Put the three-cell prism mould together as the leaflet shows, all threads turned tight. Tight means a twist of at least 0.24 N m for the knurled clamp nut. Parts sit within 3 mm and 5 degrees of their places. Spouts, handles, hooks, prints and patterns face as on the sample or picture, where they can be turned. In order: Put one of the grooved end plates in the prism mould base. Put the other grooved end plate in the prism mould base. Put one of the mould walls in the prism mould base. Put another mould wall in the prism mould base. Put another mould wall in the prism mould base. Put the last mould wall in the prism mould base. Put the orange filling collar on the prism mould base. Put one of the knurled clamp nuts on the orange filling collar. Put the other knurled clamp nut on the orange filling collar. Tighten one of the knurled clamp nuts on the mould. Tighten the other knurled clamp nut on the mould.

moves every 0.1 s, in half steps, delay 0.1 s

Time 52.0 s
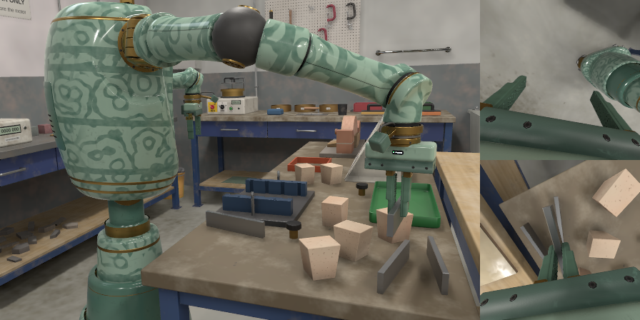C511 R568561430500600500413500549010e499482421 L451553653500600500487500401110e379501664

Re491530491 Le503504512
R498496502e491532491 Le503504512
Re493534491 Le501504510
Re493534493 Le501502508
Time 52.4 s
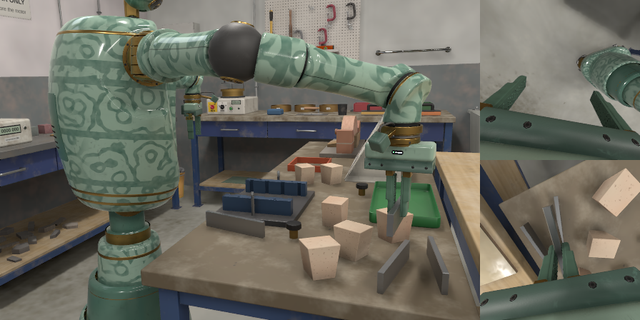C511 R568561430501600500413500549010e497488420 L451553653500600500487500401110e380502667

Re494532495 Le501502508
Re496530496 Le501500506
R500498502e498530496 Le499498506
Re498530498 L498500502e500494504
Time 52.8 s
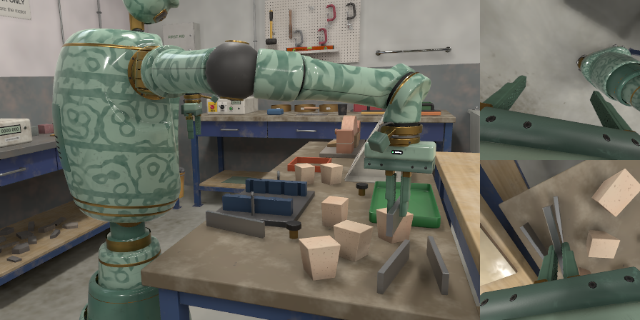C511 R568561430501600500413500549010e496496418 L451553653500600500487500401110e380502668

Re498532498 Le500488504
Re498534498 Le500478502
R500498500e500534498 L500500502e500476498
R500498500e500526500 Le500484498
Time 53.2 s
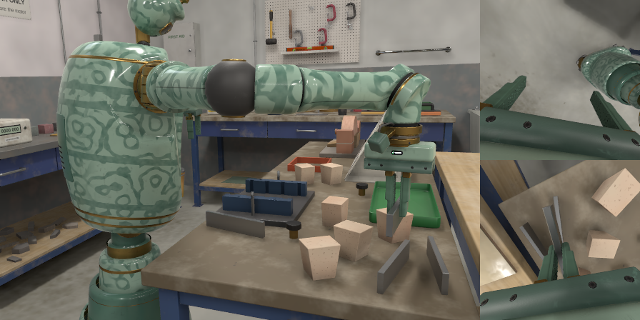C511 R568561430501600500413501549010e496502418 L451553653500600500487500401110e380500669

Re502516500 L500500500
hold
hold
hold
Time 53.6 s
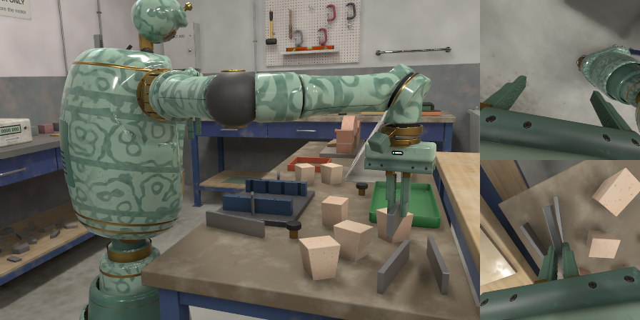C511 R568561430501600500413500549010e496506417 L451553653500600500487500401110e380498669

hold
hold
hold
R489496525
R480496554502498500500
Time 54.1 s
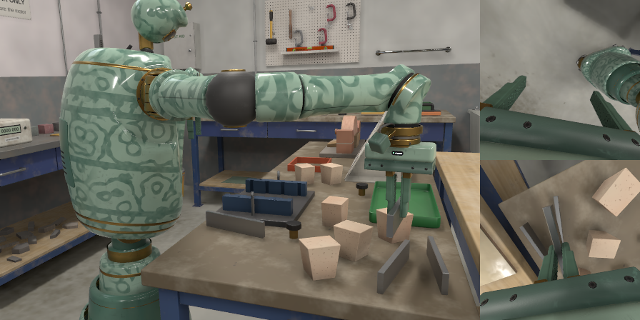C511 R568561430501600500413500549010e496506417 L451553653500600500487500401110e380498669

R471496577502496500500
R465496593500494500500
R463498598500494500500
R462498600502496500500
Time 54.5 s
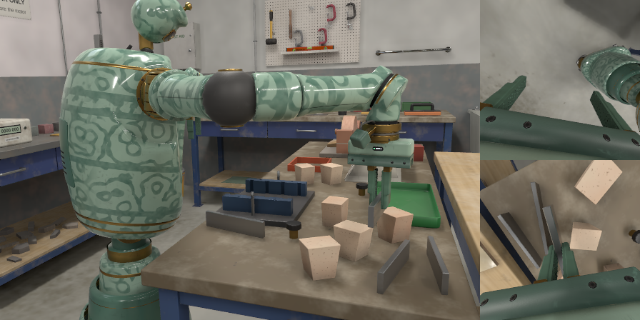C511 R562561445501600500412501547010e494506417 L451553653500600500487500401110e380498669

R464496603502496502500
R464496601502494502500
R462496600502494500500
R462496600502496500500e537498524
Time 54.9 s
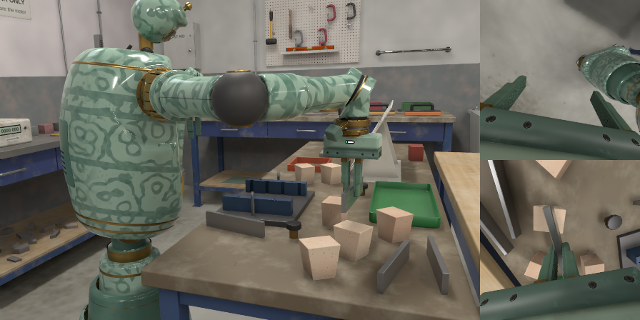C511 R555561466500600500410500544010e499507419 L451553653500600500487500401110e380498669

R462496600500496500500e547494531
R464496601500494500500
R465496599502494500500
R465496599502496500500
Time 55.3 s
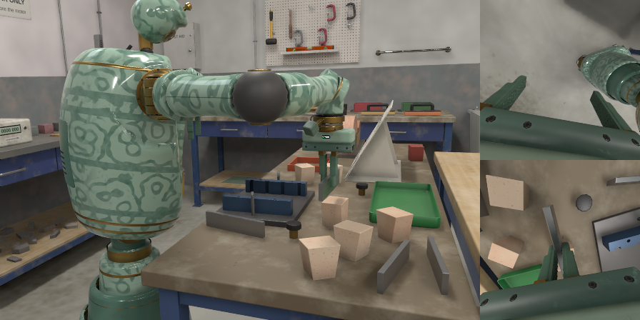C511 R547561487500600500409501540010e508506426 L451553653500600500487500401110e380498669

R463496598500496500500
R463496598500494500500
R463496598502494500500
R465498597502496500500
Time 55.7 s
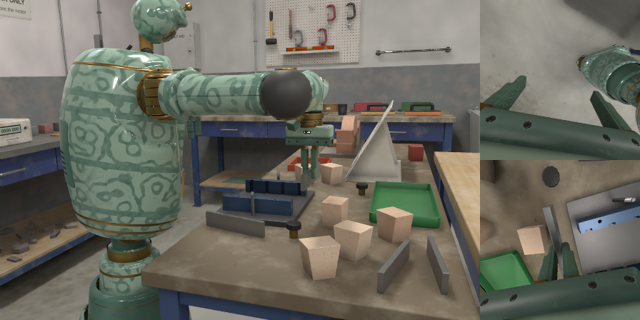C511 R539561509500600499407501537010e520506438 L451553653500600500487500401110e380498669

R468510587502496500500
R474524571502496500500
R483536542
R494538515
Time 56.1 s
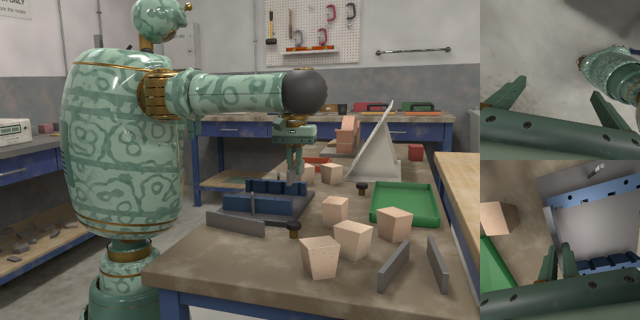C511 R532564527500600500406500535010e529507454 L451553653500600500487500401110e380498669

R500524502
R500508500
hold
hold
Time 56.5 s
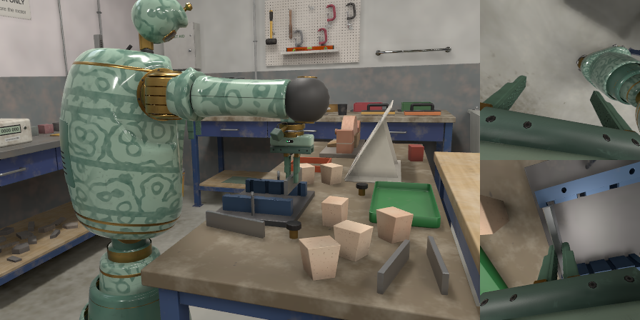C511 R531570529500600500406500534010e530510456 L451553653500600500487500401110e380498669

hold
R498498496
R497502494
R494506495
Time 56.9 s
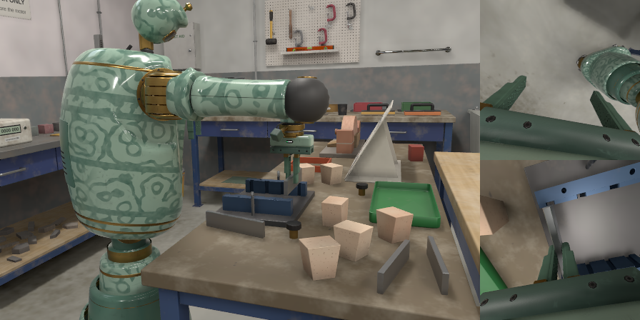C511 R531570529500600501406500534010e530510456 L451553653500600500487500401110e380498669

R496508498500498498500
R498508498
R498508498500500500500
R500508500
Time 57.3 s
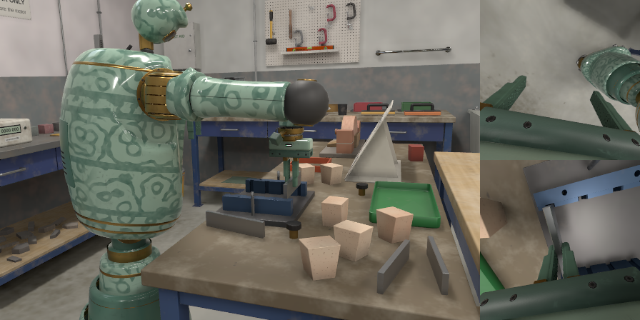C511 R531573528500600500406500533010e530511456 L451553653500600500487500401110e380498669

R500506500
R498506500
R498508500
R498508500
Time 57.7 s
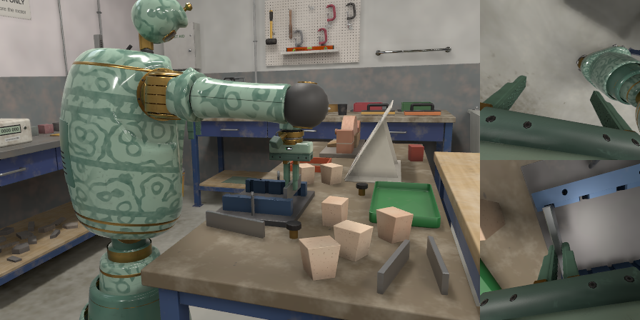C511 R531576528500600500406500534010e530513456 L451553653500600500487500401110e380498669

R500508500
R500508500
R500508500
R498508498
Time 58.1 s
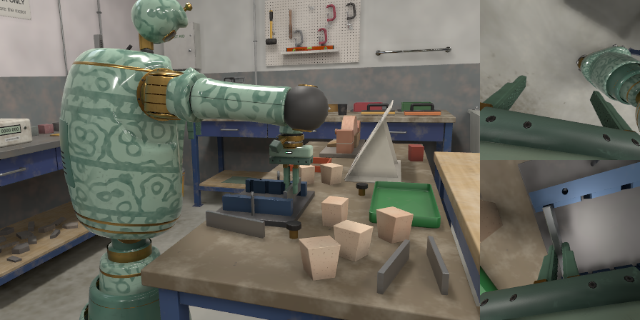C511 R531578529500600500406500534010e529514456 L451553653500600500487500401110e380498669

R498508498
R498508500
R500508500
R500506500
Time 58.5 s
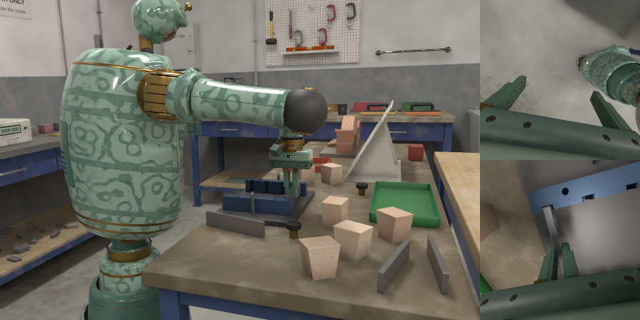C511 R531580528500600500406500534010e529515456 L451553653500600500487500401110e380498669

R500506500
R498508500
R498508500
R500496500
